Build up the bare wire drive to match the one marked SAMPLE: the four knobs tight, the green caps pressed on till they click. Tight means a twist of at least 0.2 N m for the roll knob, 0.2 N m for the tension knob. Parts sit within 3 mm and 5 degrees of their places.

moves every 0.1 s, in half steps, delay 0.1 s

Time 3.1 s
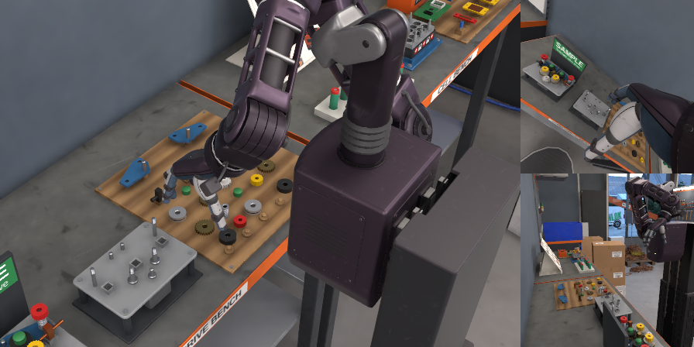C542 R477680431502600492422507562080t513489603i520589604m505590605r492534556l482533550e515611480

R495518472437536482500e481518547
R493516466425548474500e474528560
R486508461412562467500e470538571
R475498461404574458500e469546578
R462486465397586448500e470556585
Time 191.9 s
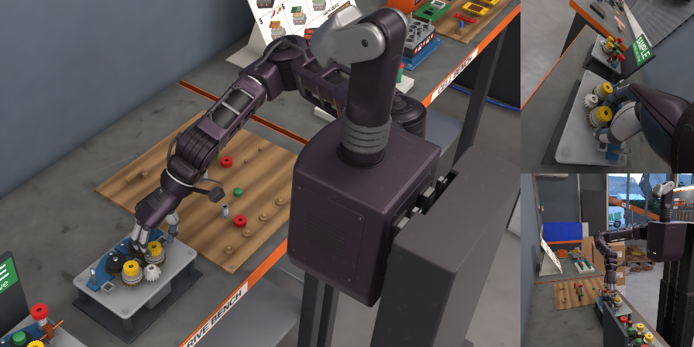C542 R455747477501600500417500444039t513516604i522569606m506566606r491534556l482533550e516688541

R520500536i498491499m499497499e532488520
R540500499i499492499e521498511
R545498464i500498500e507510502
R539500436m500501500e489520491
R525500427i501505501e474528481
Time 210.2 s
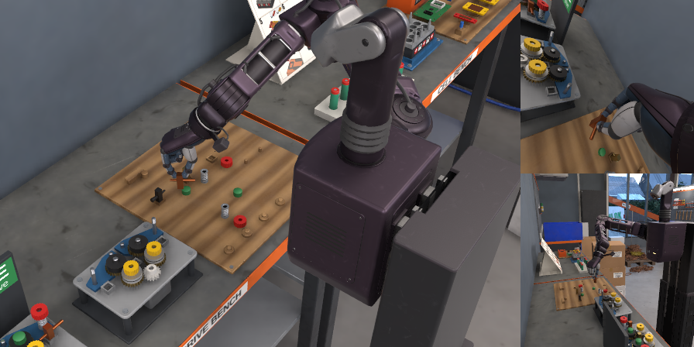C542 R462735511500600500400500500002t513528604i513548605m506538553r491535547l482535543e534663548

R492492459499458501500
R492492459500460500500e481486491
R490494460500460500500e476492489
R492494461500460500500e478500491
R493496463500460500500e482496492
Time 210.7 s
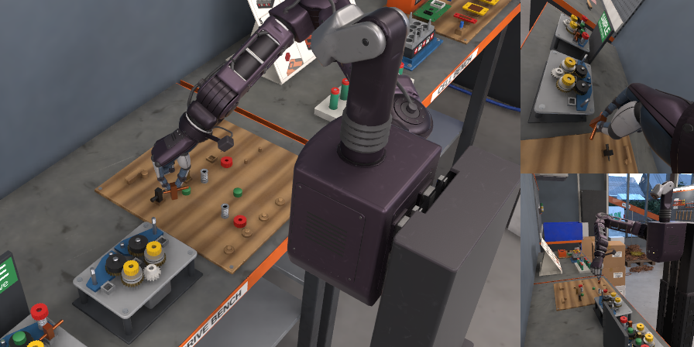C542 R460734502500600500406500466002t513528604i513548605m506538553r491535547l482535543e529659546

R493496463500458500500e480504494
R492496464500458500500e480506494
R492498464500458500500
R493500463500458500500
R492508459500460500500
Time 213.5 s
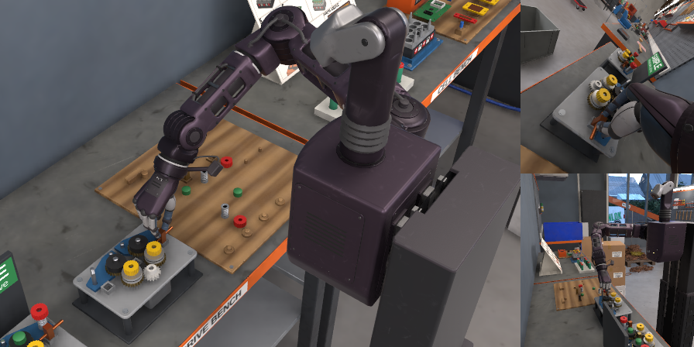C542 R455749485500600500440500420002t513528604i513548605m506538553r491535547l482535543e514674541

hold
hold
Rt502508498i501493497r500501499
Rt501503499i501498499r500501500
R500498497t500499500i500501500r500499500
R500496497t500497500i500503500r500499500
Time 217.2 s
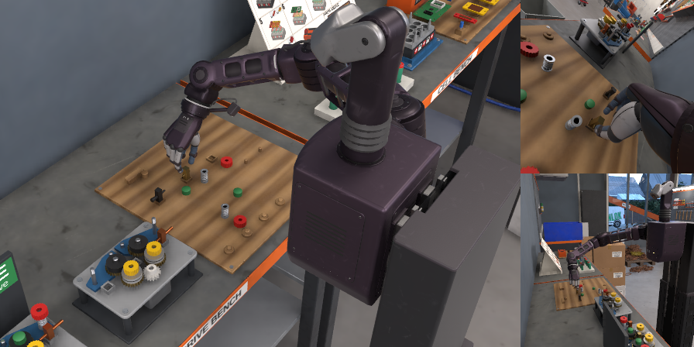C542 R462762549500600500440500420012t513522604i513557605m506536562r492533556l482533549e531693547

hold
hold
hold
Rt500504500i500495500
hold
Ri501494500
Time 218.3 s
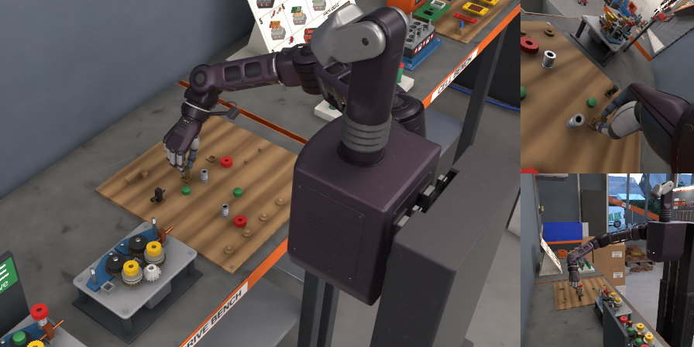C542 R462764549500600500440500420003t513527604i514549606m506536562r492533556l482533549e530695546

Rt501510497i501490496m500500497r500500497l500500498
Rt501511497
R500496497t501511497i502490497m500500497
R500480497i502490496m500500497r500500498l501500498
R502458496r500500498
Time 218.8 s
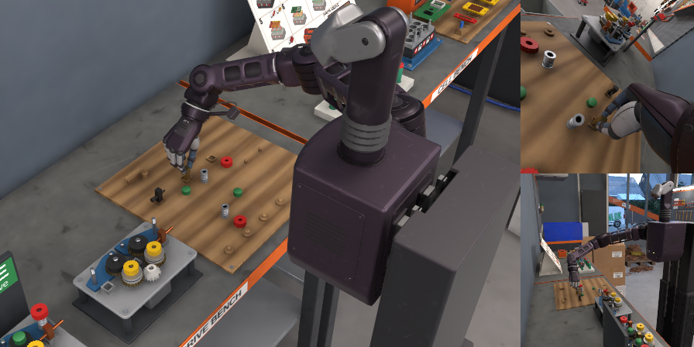C542 R462764549500600500440500420002t513527604i514547606m506536559r492533553l482533547e530695546

R499428484m500500497r500500498l500500498e515454516
R493408466e518442516
R487412436m500500497r500500498l500500498e512446513
R482432410e508456506
R480450396e496464501
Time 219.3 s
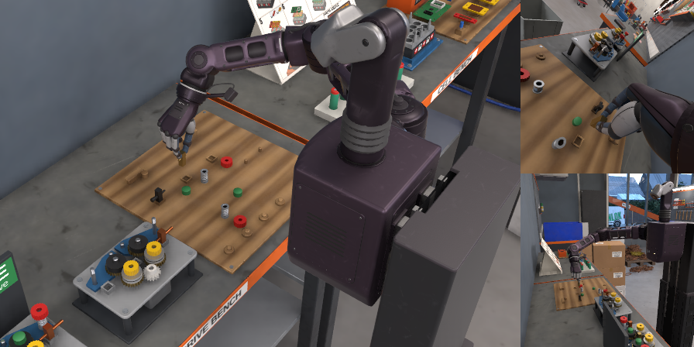C542 R460746541500600501440501420002t513527604i514547605m506536554r492533550l482533545e534684549

R477456390m500501499r500501498l500501499e483464497
R476460389e475468493
R476460389e468466489
R478468384e461466484
R478474384e453464478
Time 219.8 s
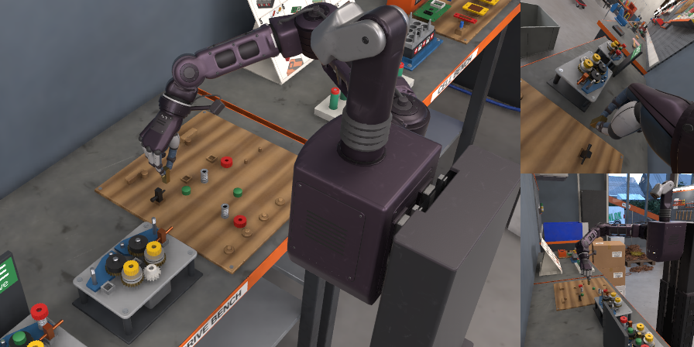C542 R454736514500600501440501420002t513527604i514547605m506537553r492534548l482534543e529675548

R476484383e444470472
R476490383e439472466
R476496383e435472459
R476500383e430472451
R479512392e431480446
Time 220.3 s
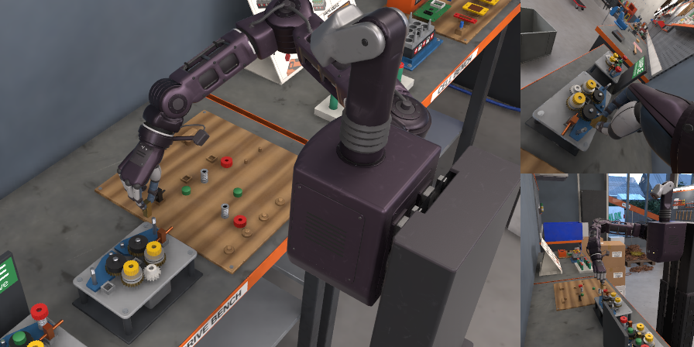C542 R448733487500600501440501420002t513527604i514547605m506537553r492534548l482534543e515667541

R482526410e438492448
R491542443e459508464
R495548472499500501500e471522478
R500542492t502510497i501491497r500501499l500501499e488522492
R500528497e494514497
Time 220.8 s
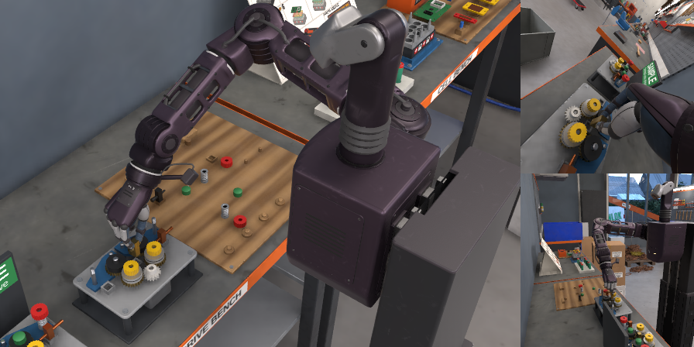C542 R445742471500600500440500420002t513527604i514547605m506537553r492534548l482535543e502667530

R501514499
hold
Ri502490496r499501500
hold
hold
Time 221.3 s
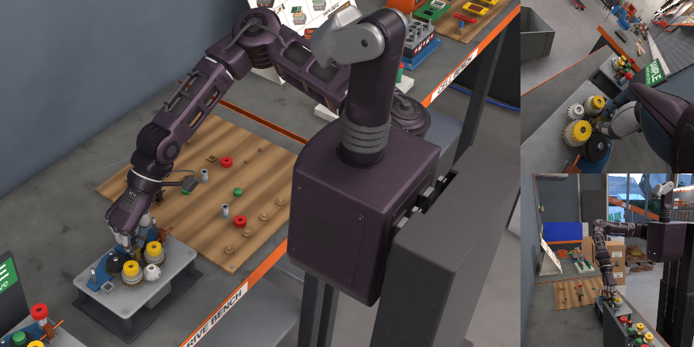C542 R445745471500600500440500420002t513527604i514547605m506537553r491535547l482535542e501669530

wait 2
R500502497
R500506497
R500510497
R499512499
R499512499
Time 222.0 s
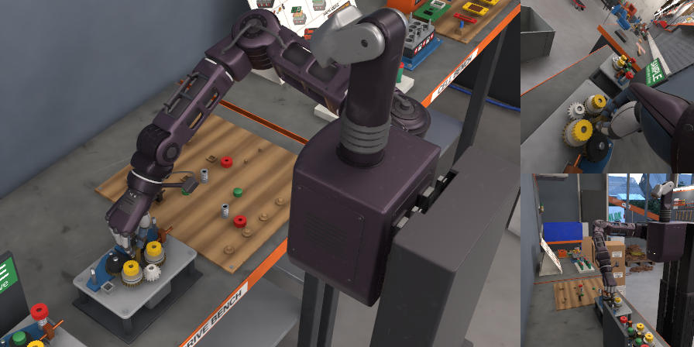C542 R445746471500600500440500420002t513527604i514547605m506537553r491536547l482535542e500670530

R500512497
R500512497
hold
hold
hold
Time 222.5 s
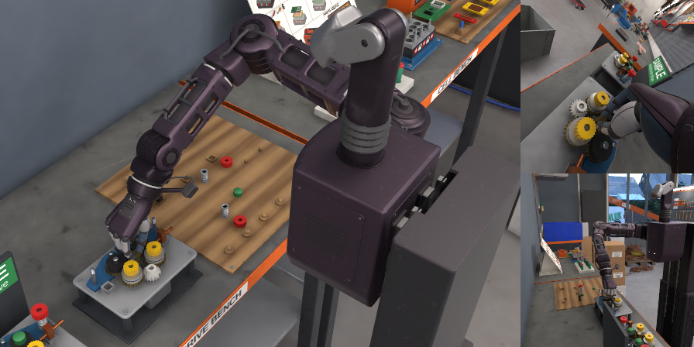C542 R445749471500600500440500420002t513528604i514547605m506537553r491536547l482535542e500672529

Rt501506498i501494498
Rt500501500i500499500
R500496497t500498500i500502500
Rt500496500i500503500
R500496497t500494500i499507500m500500501r500500501l500499501
R501494499i499507500m500499505r501498503l501498502
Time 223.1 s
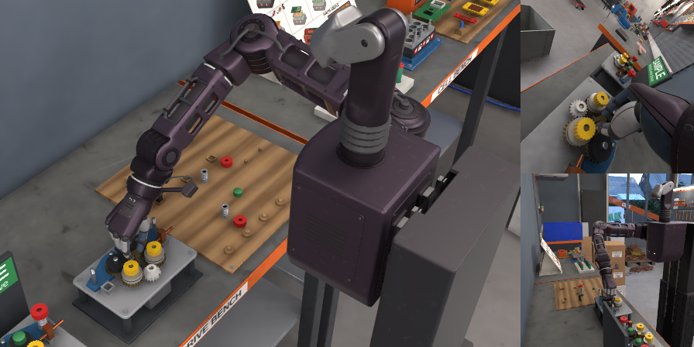C542 R445748471500600500440500420006t513525604i514550605m506537553r491536547l482535542e500672529

R503480500t500499500m500499506r500499505l500499503
R501466507m499499506r500499503l501499505
R501454534m499500504r500500502
R503454565r500500502l500500503
R508472591t499500500m500500502e560508551
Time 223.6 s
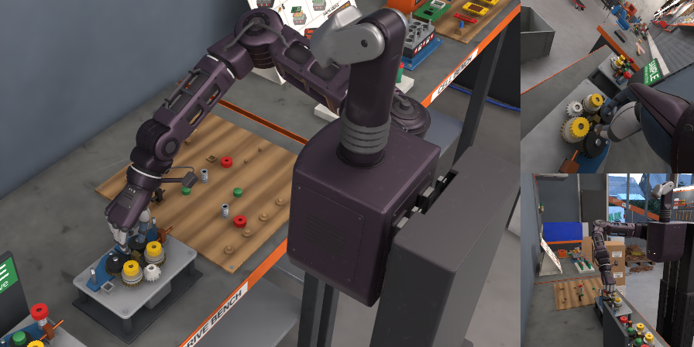C542 R445742474500600500440500420011t513522604i513557606m505536560r492534552l482533547e503669532

R509494604r500500502l500500501e560526548
R508506609r500500502e558534542
R506510609e550536533
R506508609m500501500l500500501e543530526
R506510606i499500500r500500501e540526520
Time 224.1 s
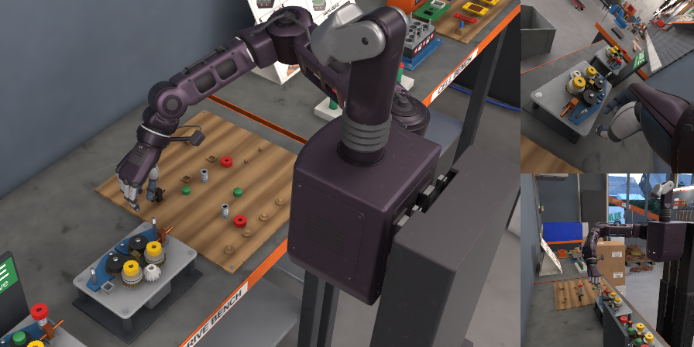C542 R447740499500600500440500420011t512522604i513557606m505536562r492534555l482533549e517675543

R507510605e533526515
R506516604l501499500e525526509
R506536587e511534503
R503552562e499538496
R503558535
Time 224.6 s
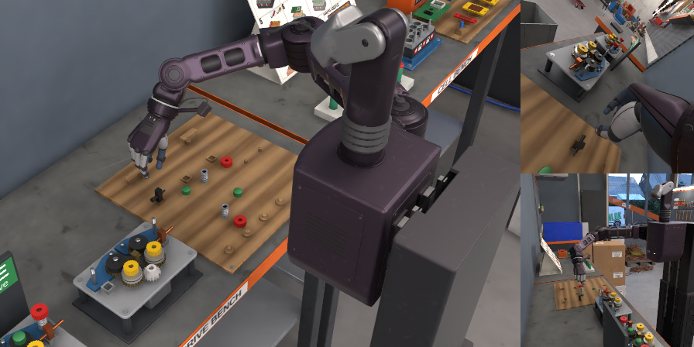C542 R448744525500600499440499420012t512522604i512557606m505537562r492534555l482533550e523682546

R501552516
R501540501
R500526497
R500512497
hold
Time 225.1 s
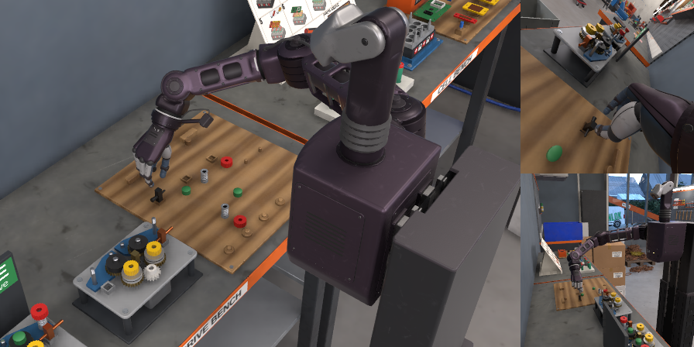C542 R449756530500600500441500420012t512522604i512557606m505537562r492534555l482532550e522690544

hold
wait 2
R501510499
R500520500
R500530500
R499530499500498500500
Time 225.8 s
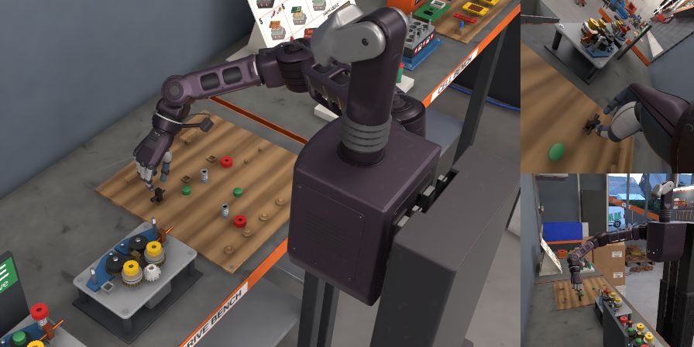C542 R449759530500600500440500420012t512522604i512557606m505537562r492534555l482532550e522692544

R501526499
R501518499
hold
hold
hold
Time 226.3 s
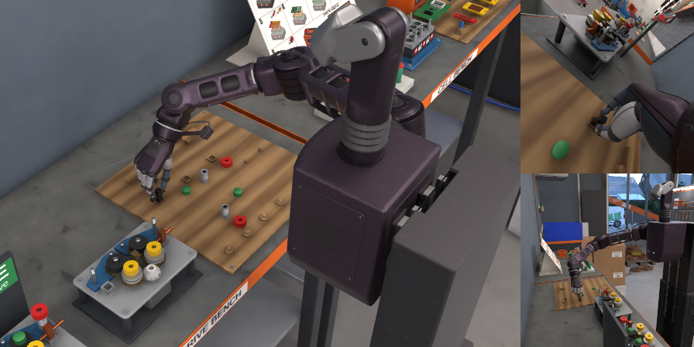C542 R449764531500600500441500419012t512522604i512557606m505537562r492534555l482532550e521695542

Rt500504500i500494500
hold
Rt500504500i501493500
Rt500504500i501493500
Ri501494500
Rt500502500
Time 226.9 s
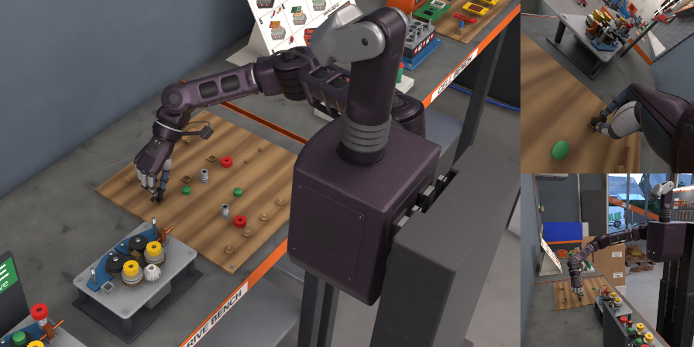C542 R448764531500600500441500419003t512527604i513549606m505537562r492534555l482532550e521695542

Rt501504499i501494498
Rt501509497i502490496m500500498r500500498l500500498
R500496497t501511496i502489495m500500497
R502480496t501512497i502489496r500500497l501500498
R502456496m500500497l501500498e505468512
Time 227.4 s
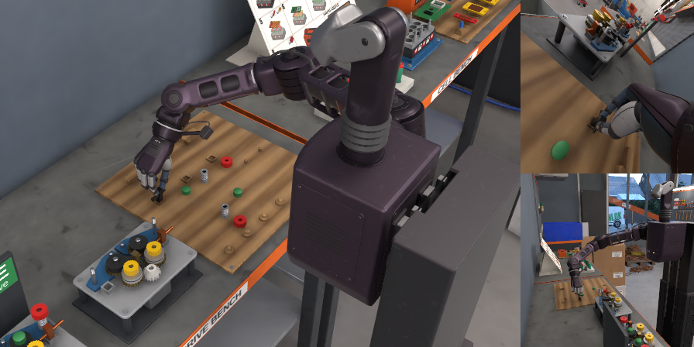C542 R448763531500600500441500419002t513527604i514547605m505537560r492534554l482533548e521695542

R500422497t501511497r500500498e512448516
R499396493i501488496m500500497r500500498l500500498e513434518
R495386474
R493394452t502510497m500500498r500500498l500500498
R486420423m500500498r500500498
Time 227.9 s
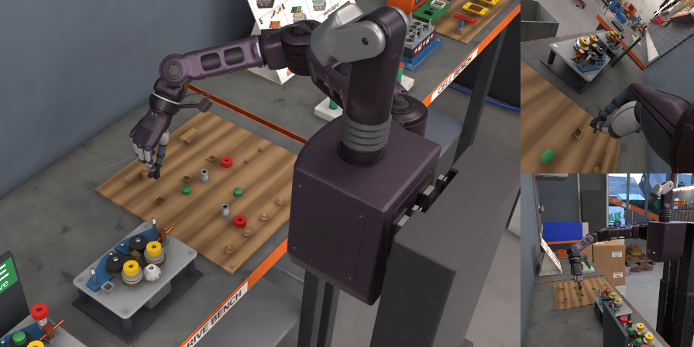C542 R448742528500600500441500419002t512528604i514548606m505537556r492534551l482533546e523683546

R481450397
R478476382m500500498r500501498l500501499e463466480
R478490379
R479498377
R478500376
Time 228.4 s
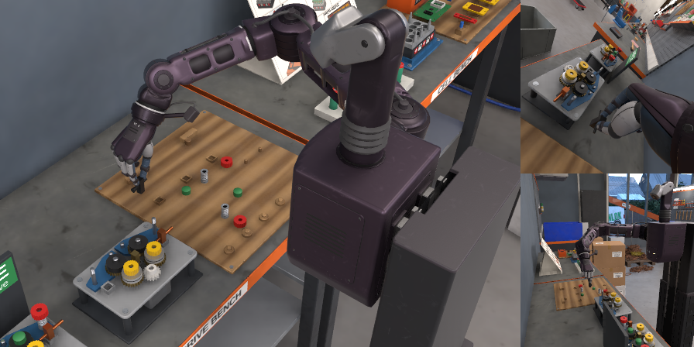C542 R443733503500600500441500419002t513528604i514547606m505537553r492534548l482534544e517673543

R478500376e437472452
R478498379
R478498379
R479502380
R480512387
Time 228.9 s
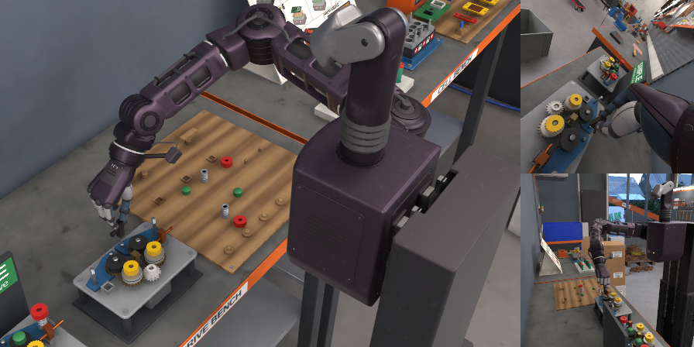C542 R437733473500600500441500419002t513528604i514547606m505537553r492534548l482534544e502667531

R483524402e446492430
R488540434
R496550466
R499544490
R501530499
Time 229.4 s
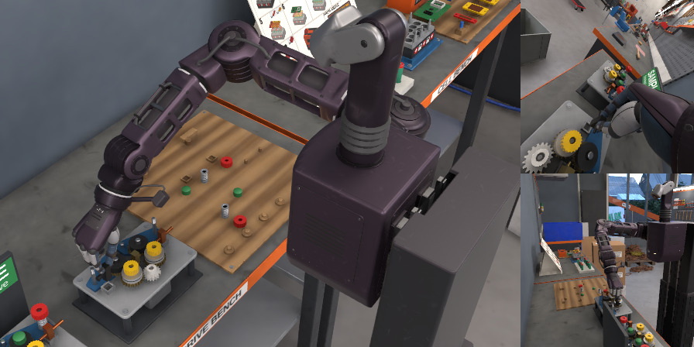C542 R434742456500600500441500419002t513528604i514547606m505537553r492534548l482534544e490668517

R501514501t503511497m500501499r500501499l500501499
R501506499
hold
hold
hold
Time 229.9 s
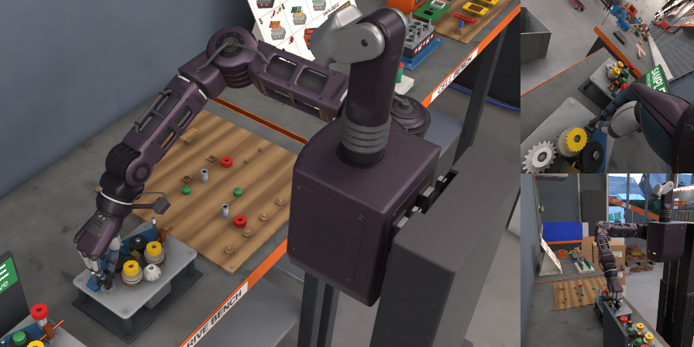C542 R434745457500600500441500419002t514528605i514547606m505538552r492535547l482535543e490671516

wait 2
R500502497
R500506497
R497510497
R497510497
R497510497
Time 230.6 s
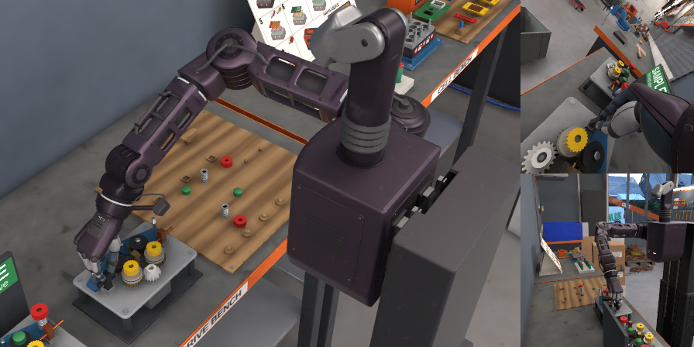C542 R434746456500600500441500419002t514528605i514547606m505538552r492535547l482535543e490672516

R497512497
R499514496
R500510497
hold
R500500497
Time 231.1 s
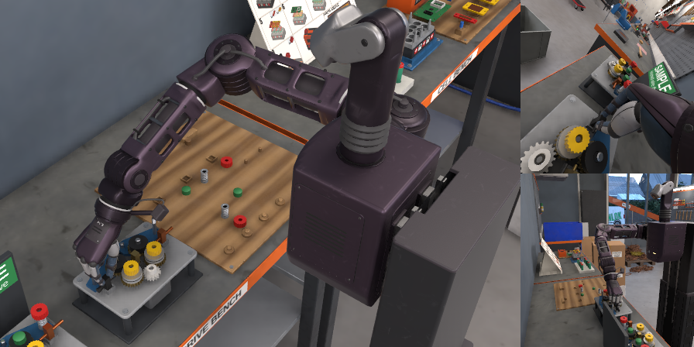C542 R433748456500600500441500419002t514528605i514547606m505538552r492535547l482535543e489674516

hold
hold
hold
hold
hold
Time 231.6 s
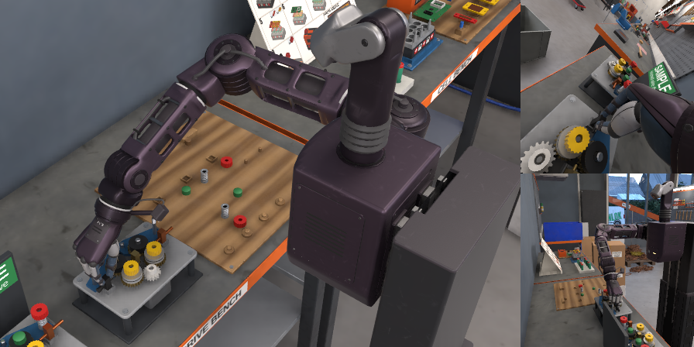C542 R433748456500600500441500419002t514528605i514547606m505538552r492535547l482535543e489674516

R500498497t501508497i501492497
Rt500502499i500498499
R501496499t500499500i500501500
Rt500497500i500503500
R501496499t500495500i499506500m500500501
R499494499t500491500i499511499m500500502r500498502l501498502
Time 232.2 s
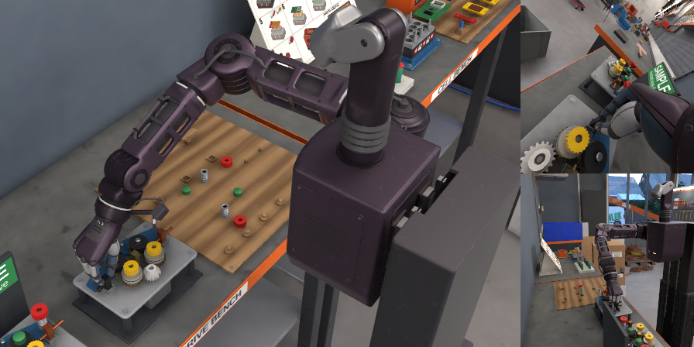C542 R433748456500600500441500419005t514526605i514549606m505538552r492535547l482535543e489674516

R500480500t499496500i499508499m500499506r500499505l500499504
R504466507500502500500t499499500i499504500m500497505
R516456535m500499506r500500503l500500502
R524456565500504500500i500499500m500500502r500500502l500500503
R533472589500506500500m500500502e554482567
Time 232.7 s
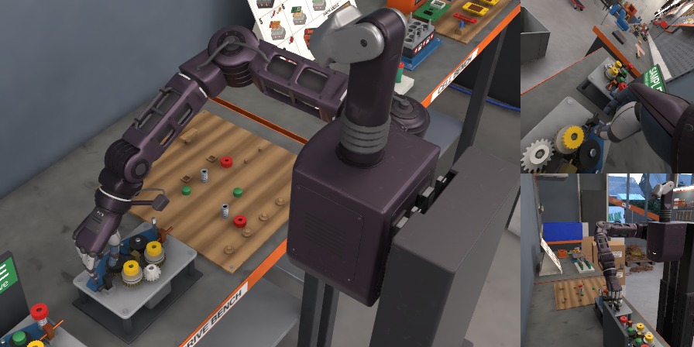C542 R434742459500600500440500420014t513520605i513559606m505536559r492534552l482533547e491670519

R537490599500506500500m500500502r500500502e560494567
R540504602501506499500l500500501e569504569
R538508603501508499500r500500502e571514565
R538506603501508499500m500501501l501500501e575512561
R538506603500508500500e574516554
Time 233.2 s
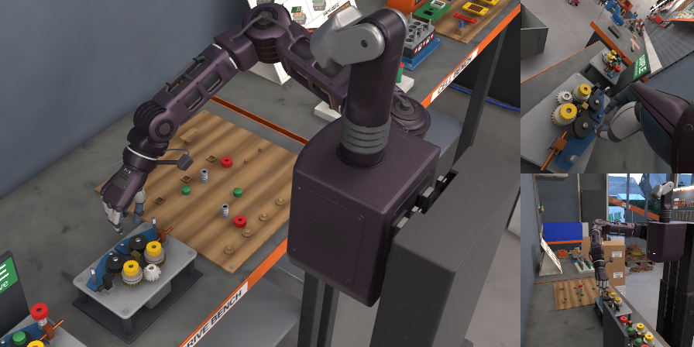C542 R443739483500600500436500423014t513520605i513558605m505536562r492534555l482533549e507669535

R538506601500508500500e573518547
R537506602500508500500e573520541
R537506602501508499500
R537506602501508499500
R538506601501508499500
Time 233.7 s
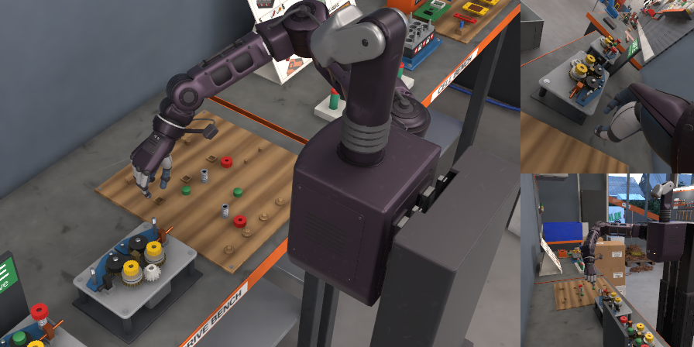C542 R452741509499600500431500428014t513520605i513558605m505537562r492534555l483533550e525673547

R537508602501508499500e559518519
R537520599500508500500e549518515
R533536589500508500500e538526509
R523558560501508499500
R513572534501508499500
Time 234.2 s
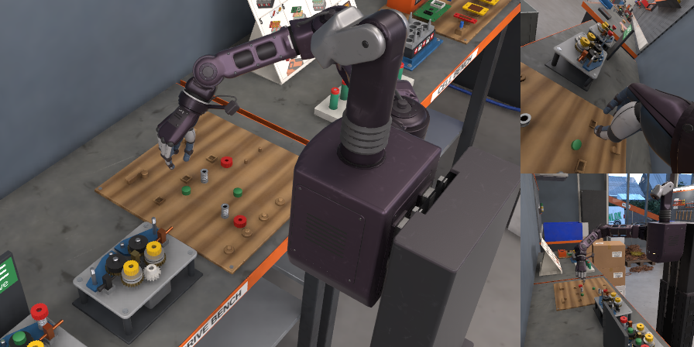C542 R461745534499600500426499432014t513520605i513558605m505537562r492534555l483533550e539679551

R505572512
R501560501
R500540497
R500526497
hold
